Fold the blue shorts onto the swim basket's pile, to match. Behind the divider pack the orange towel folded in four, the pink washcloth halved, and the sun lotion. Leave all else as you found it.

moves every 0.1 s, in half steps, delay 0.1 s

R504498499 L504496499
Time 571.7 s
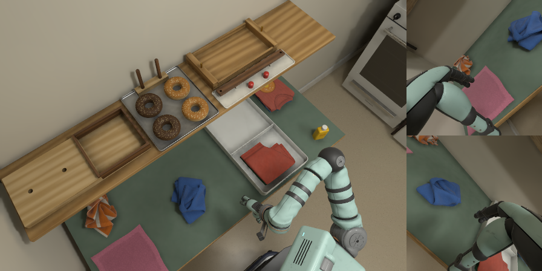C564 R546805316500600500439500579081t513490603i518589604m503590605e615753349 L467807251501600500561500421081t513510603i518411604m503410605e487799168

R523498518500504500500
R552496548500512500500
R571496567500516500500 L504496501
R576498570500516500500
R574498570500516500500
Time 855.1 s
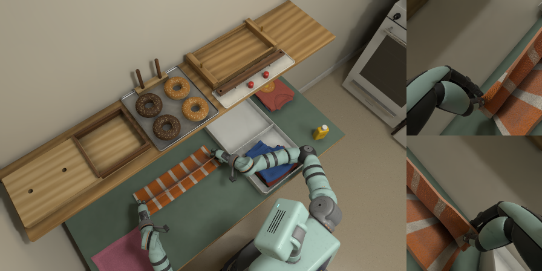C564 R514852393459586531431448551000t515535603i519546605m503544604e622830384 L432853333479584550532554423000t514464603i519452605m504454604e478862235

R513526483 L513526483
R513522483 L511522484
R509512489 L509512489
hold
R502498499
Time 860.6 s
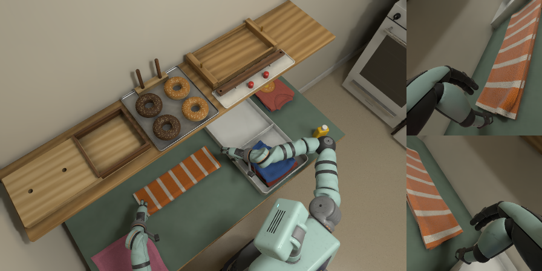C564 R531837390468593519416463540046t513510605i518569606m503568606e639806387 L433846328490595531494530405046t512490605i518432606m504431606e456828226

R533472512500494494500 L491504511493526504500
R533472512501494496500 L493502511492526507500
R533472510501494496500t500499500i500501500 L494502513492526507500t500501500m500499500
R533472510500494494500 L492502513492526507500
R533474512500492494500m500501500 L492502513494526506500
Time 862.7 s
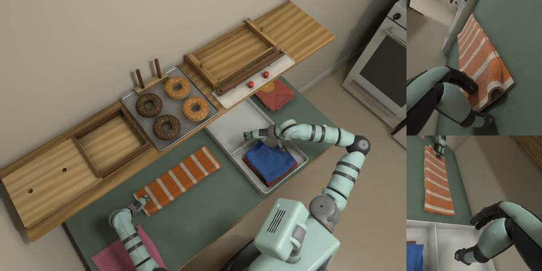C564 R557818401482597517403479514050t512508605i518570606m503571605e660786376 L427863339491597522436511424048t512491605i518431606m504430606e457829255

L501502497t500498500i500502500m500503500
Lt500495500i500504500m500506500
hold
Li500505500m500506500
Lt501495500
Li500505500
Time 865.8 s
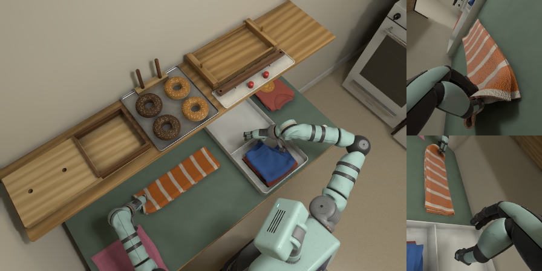C564 R557818401482597517403479514050t512508605i518570606m503571605e660786376 L428855339491597524436513425001t513465602i517450605m503453605e456827254

L502492499
Lt501486494
hold
hold
L509476503
L518454509
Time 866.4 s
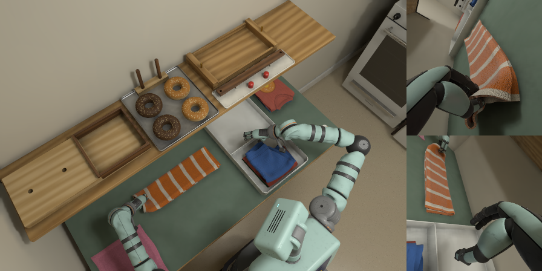C564 R557818401482597517403479514050t512508605i518570606m503571605e660786376 L429853340491596525436514425001t514465602i519451605m504453605e455826254

L523448511
L525452513499500503500
L527454517
L530456520
L534458520501500502500
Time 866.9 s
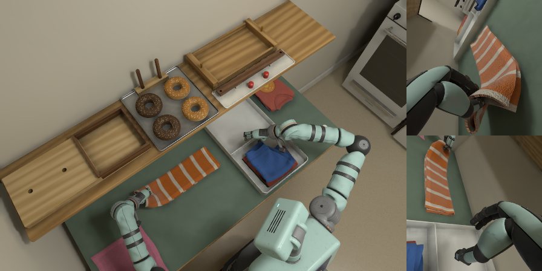C564 R557818401482597517403479514050t512508605i518570606m503571605e660786376 L435841344490597524435512425001t514465602i519451605m504453605e454821257

L537460522
L539462523501500502500
L542464526501500504500
L543466528
L545468529499500503500
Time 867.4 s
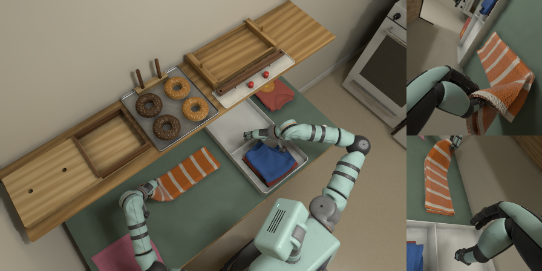C564 R557818401482597517403479514050t512508605i518570606m503571605e660786376 L445831352487596524435510425001t514465602i519451605m504453605e455817262

L548472530499500504500
L548474530501500504500
L550478530501500504500
L552480531501500504500
L551484534501500504500
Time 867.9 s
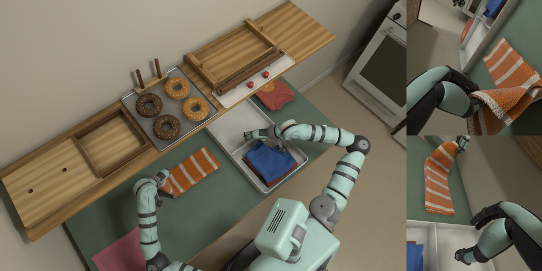C564 R557818401482597517403479514050t512508605i518570606m503571605e660786376 L458825361484596524435507424001t514465602i519451605m504453605e457813270

L554488535499500504500
L554490535
L553494533501500504500
L553498533501500504500
L553500533501500504500
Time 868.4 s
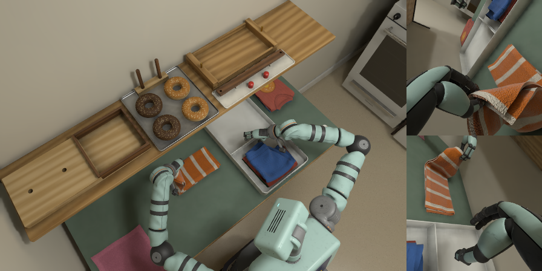C564 R557818401482597517403479514050t512508605i518570606m503571605e660786376 L473823372480595523435505424001t514465602i519451605m504453605e462811281

L553502533499500504500
L548504530499500504500
L529502518
hold
hold
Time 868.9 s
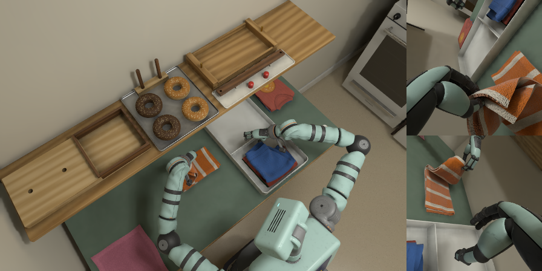C564 R558818401482597517403479514050t512508605i518570606m503571605e660786376 L483824380477595522435502424001t514465602i519451605m504453605e466810288

L498498494
hold
hold
hold
hold
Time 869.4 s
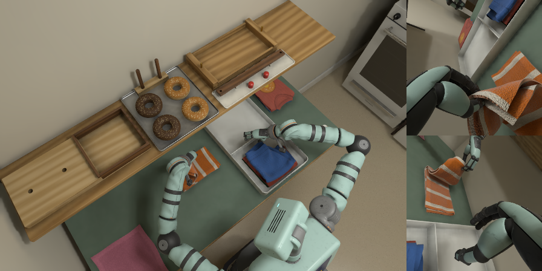C564 R558818401482597517403479514050t512508605i518570606m503571605e660786376 L483824380477595522435502424001t514465602i519451605m504453605e466811287

hold
hold
hold
hold
hold
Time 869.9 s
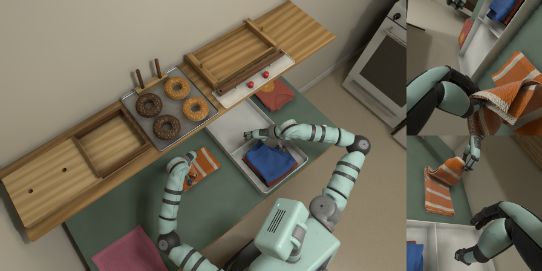C564 R558818401482597517403479514050t512508605i518570606m503571605e660786376 L483824380477595522435502424001t514465602i519451605m504453605e466811287

hold
hold
hold
hold
L516508505499498504500
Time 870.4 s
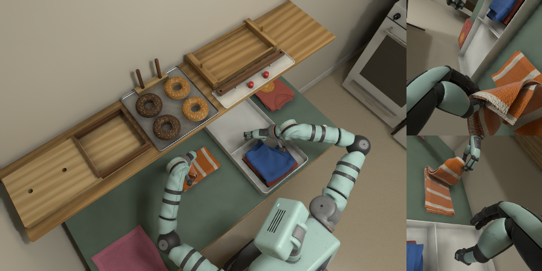C564 R558818401482597517403479514050t512508605i518570606m503571605e660786376 L483824380477595522435502424001t514465602i519451605m504453605e466811287

L535520516498498507500
L542520524498500507500
L544518525499500509500
L544520525499500509500
L542522524498500507500
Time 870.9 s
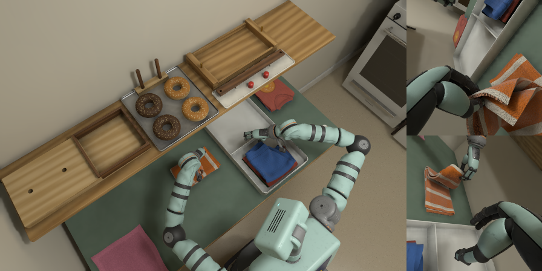C564 R558818401482597517403479514050t512508605i518570606m503571605e660786376 L494831387470593520435495424001t514465602i519451604m504453605e473811295

L537524523498500507500
L535526522498500507500
L533530518499500509500
L530532515499502509500
L526534515498502507500
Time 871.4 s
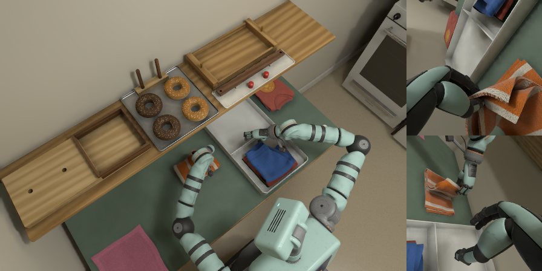C564 R558818401482597517403479514050t512508605i518570606m503571605e660786376 L502839393464591518436489424001t514465602i519451604m504453605e480812301

L523536513498500507500
L520536510498500507500
L518538509499500509500
L515536506499500509500
L511536503498502507500
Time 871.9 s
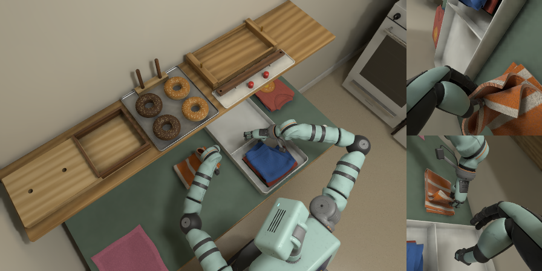C564 R558818401482597517403479514050t512508605i518570606m503571605e660786376 L508851397456589515437482425001t515466602i519451604m504454605e488816306

L506536500498502507500
L502532499498500507500
L501518497
hold
hold
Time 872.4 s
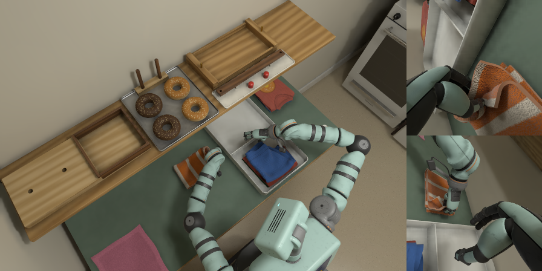C564 R558818401482597517403479514050t512508605i518570606m503571605e660786376 L509858398453587514437478425001t515466603i519451604m504454605e490819307

hold
hold
hold
L499498496
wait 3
L501496496503502495500t500487495i498510497m500507497
L503496497506502492500t499495498i499505498m500502498
L504496499t498509502i499494501m500491500
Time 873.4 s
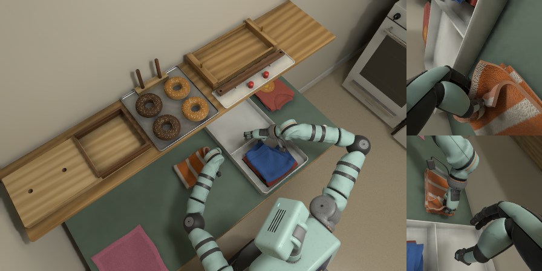C564 R558818401482597517403479514050t512508605i518570606m503571605e660786376 L509858398456588516436481425001t514466603i518451605m503454605e489820306

L507496502501500497500t499507502i500497501m500494500
L509496503t499514502i500491501m500489500
L510494505t499509501i500497500m500497500
L510490505t500511500i500493500m500493500
L509486503502500499500t500502500i500499500m500499500
